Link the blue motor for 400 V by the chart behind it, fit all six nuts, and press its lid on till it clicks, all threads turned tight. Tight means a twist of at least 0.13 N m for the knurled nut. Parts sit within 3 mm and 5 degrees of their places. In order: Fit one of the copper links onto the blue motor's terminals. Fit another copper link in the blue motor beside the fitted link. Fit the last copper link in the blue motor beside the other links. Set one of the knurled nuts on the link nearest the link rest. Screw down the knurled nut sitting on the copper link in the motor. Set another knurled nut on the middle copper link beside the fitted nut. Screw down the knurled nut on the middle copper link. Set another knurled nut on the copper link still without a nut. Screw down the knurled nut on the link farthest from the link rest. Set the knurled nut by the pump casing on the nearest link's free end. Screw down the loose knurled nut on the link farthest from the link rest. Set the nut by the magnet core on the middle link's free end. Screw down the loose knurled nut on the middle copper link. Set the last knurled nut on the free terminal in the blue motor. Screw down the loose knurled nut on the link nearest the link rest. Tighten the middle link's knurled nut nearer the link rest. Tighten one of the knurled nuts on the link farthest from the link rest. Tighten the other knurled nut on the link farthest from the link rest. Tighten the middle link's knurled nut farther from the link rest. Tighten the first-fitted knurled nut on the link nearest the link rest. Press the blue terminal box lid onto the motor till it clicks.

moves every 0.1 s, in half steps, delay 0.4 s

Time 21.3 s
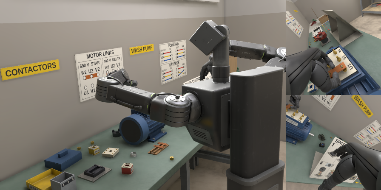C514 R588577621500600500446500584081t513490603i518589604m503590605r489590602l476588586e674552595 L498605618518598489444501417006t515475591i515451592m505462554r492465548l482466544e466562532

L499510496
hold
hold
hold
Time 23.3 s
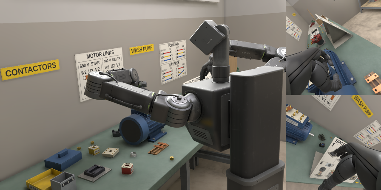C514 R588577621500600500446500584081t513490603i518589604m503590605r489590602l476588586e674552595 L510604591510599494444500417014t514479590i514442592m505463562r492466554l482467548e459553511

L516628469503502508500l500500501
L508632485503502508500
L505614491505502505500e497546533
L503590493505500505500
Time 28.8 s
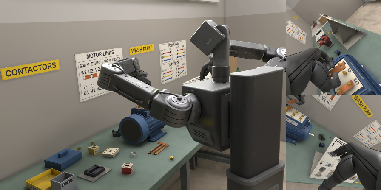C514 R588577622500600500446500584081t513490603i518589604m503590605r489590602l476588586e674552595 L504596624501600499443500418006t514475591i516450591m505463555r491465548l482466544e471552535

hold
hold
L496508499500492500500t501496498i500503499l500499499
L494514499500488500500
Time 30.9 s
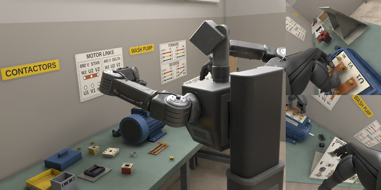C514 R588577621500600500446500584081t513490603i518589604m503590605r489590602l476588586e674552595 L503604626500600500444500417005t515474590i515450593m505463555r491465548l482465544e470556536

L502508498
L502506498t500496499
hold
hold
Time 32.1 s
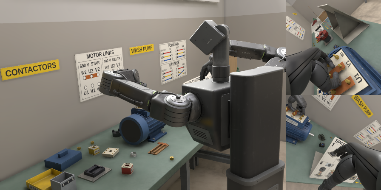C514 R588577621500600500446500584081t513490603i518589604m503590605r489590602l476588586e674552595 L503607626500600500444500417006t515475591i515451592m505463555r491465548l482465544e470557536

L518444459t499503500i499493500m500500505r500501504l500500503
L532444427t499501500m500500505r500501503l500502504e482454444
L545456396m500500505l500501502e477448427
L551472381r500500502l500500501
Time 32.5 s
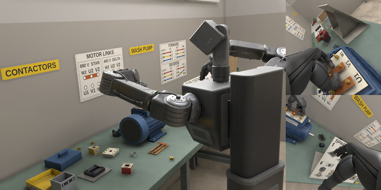C514 R588577622500600500446500584081t513490603i518589604m503590605r489590602l476588586e674552595 L503606626500600500444500417009t515478591i515448592m505463555r491465548l482465544e470556535

L554486375m500500502l500500501
L556498374
L553520381m500500501r500500502l500500502e483478430
L551546391l501500501e488486443
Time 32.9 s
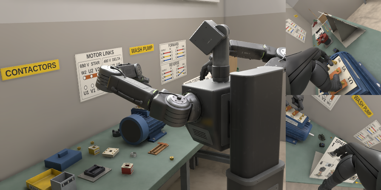C514 R588577621500600500446500584081t513490603i518589604m503590605r489590602l476588586e674552595 L509597612500600500444500417014t514480591i514442592m505463561r491466552l481466547e467548525

L540578413498502498500l501500501e489502469
L527604439r500500501e491518497
L515622465e491532520
L508630483r500501501l500501501e493542537
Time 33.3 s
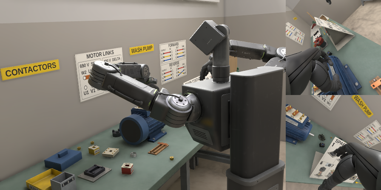C514 R588577621500600500446500584081t513490603i518589604m503590605r489590602l476588586e674552595 L517598595500600501444500417014t514479591i514442592m505463562r491466554l481466548e464544513

L505634491500502500500
L501630496
L501612496
L501588496
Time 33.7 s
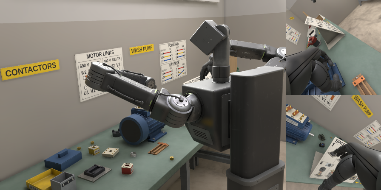C514 R588577621500600500446500584081t513490603i518589604m503590605r489590602l476588586e674552595 L521618586500600500444500417014t514479591i514442592m505463562r491466555l482467549e462548514

L501554496
hold
L500508498
hold
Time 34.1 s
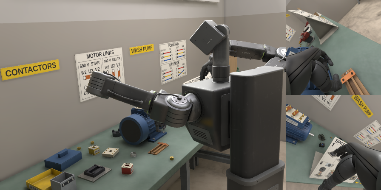C514 R588577622500600500446500584081t513490603i518589604m503590605r489590602l476588586e674552595 L521637585500600500443500418014t514479591i514442592m505463562r491467556l482467550e461559520

hold
hold
L498510500
L498522500500502500500
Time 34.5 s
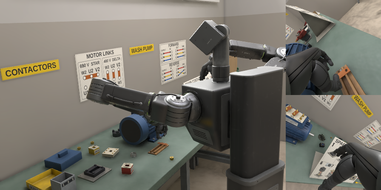C514 R588577621500600500446500584081t513490603i518589604m503590605r489590602l476588586e674552595 L521641585500600500443500418014t514479591i514442592m505463562r491467556l482467550e460562521

L498534502
L500540500
L500536500
L500530498
L500518498
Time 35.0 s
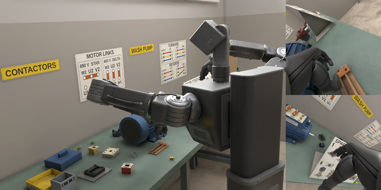C514 R588577621500600500446500584081t513490603i518589604m503590605r489590602l476588586e674552595 L521643586500600500443500418014t514479591i514442592m505463562r491467556l482467550e460564522

hold
hold
hold
hold
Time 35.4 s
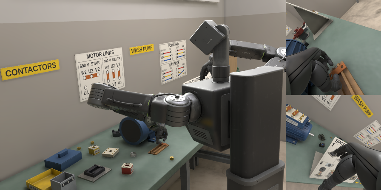C514 R588577621500600500446500584081t513490603i518589604m503590605r489590602l476588586e674552595 L521649586500600500443500418014t514479591i514442592m505463562r491467556l482467550e460568523

Lt501495500i501505500
hold
Li501505500
Lt500498500i500506500
Li500505500
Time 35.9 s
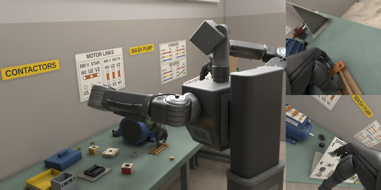C514 R588577621500600500446500584081t513490603i518589604m503590605r489590602l476588586e674552595 L521649586500600500443500418011t514477591i514444592m505463562r491467556l482467550e460569523

Lt500498500i501506500
Lt500501499i500501499
Lt501498498i501503497m500500499r500500499l501500499
Lt501497498i501504497m500500497r500500497l501500498
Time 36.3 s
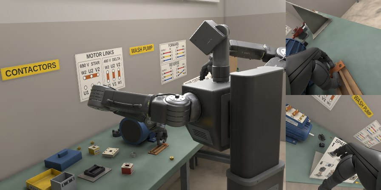C514 R588577621500600500446500584081t513490603i518589604m503590605r489590602l476588586e674552595 L521649586500600500443500418006t514475591i515450592m505463562r491467556l482467550e460569523

Lt501495498
L500486498m500500497l501500498e502486500
L500466498t500496498m500500497r500500498l500500498e504466497
L500434498r500500498e502452486
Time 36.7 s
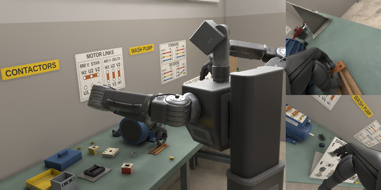C514 R588577621500600500446500584081t513490603i518589604m503590605r489590602l476588586e674552595 L521649586500600500443500418006t515475590i516451591m505463561r491467555l482467549e460569523

L502400498m500500497r500500498l500500498e500440472
L502376498e503428463
L501364496m500500498r500499498l501499498e506424459
L500360498e510426460
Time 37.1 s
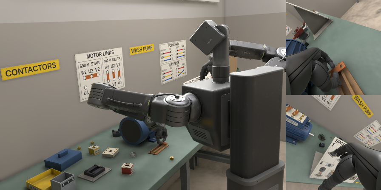C514 R588577622500600500446500584081t513490603i518589604m503590605r489590602l476588586e674552595 L521643586500600500443500418005t515475590i516450592m505463557r492467552l482467546e460564522

L500360502e511436462
L496364517e512450474
L491370538m500499499r500499499l499499499e515462494
L483386563
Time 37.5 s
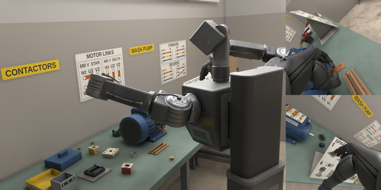C514 R588577621500600500446500584081t513490603i518589604m503590605r489590602l476588586e674552595 L521624586500600500443500418005t515475590i516450592m505463555r492466550l483466545e461553515

L477406588
L470428608
L467446618e532506580
L466458624502498500500e540510589
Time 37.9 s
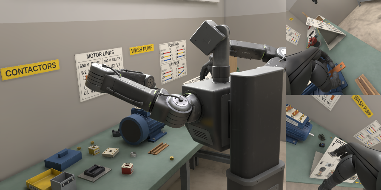C514 R588577621500600500446500584081t513490603i518589604m503590605r489590602l476588586e674552595 L519600593500600500443500418006t515475590i516450592m505462554r492465549l482465544e463545513

L464466627e546516594
L466488622e549528596
L466520614e548542592
L473550589
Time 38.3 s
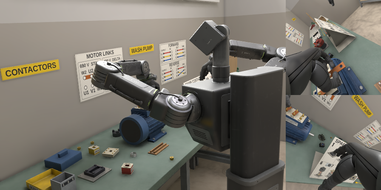C514 R588577622500600500446500584081t513490603i518589604m503590605r489590602l476588586e674552595 L514591613500600499443499418006t515475590i516450592m505462554r492465549l481465543e468546525

L484568553
L491560522
L496540503
L498516498
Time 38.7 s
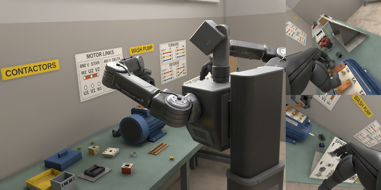C514 R588577622500600500446500584081t513490603i518589604m503590605r489590602l476588586e674552595 L510593629501600499443500418006t515475590i516450592m505462554r492465549l481465543e476551540

hold
hold
hold
L498508500500496500500
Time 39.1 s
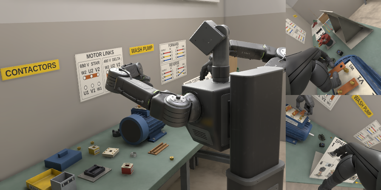C514 R588577621500600500446500584081t513490603i518589604m503590605r489590602l476588586e674552595 L508601632500600500443500418006t515475590i516450592m505462554r492465549l481465543e476556542

L496516503500494500500
L496516501500494500500
hold
hold
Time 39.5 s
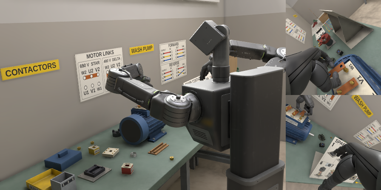C514 R588577622500600500446500584081t513490603i518589604m503590605r489590602l476588586e674552595 L508601633500600500444500417006t515475590i516450592m505462554r492465549l481465543e476556542

hold
hold
hold
hold
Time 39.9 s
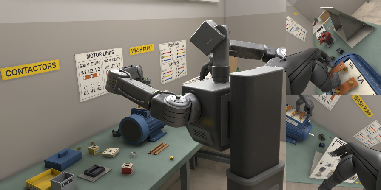C514 R588577622500600500446500584081t513490603i518589604m503590605r489590602l476588586e674552595 L508603633500600500446500416006t515475590i516450592m505462554r492465549l481465543e476557543

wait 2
L499498496500502500500
L501500496500504500500
L501502496500506500500
L500504498
L500506498
L500506498
L499508496
L499508496
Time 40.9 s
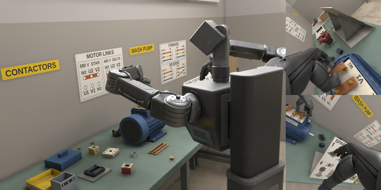C514 R588577622500600500446500584081t513490603i518589604m503590605r489590602l476588586e674552595 L508603633500600500444500417006t515475590i516450592m505462554r492465549l481465543e476557543

L499508496
L499510496
L499510496
L500508498
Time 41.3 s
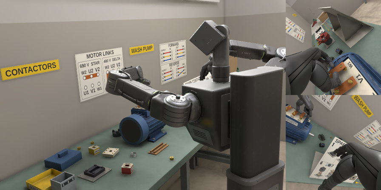C514 R588577622500600500446500584081t513490603i518589604m503590605r489590602l476588586e674552595 L508605633500600500443500418006t515475590i516450592m505462554r492465549l481465543e476558543

L500506498
hold
hold
hold
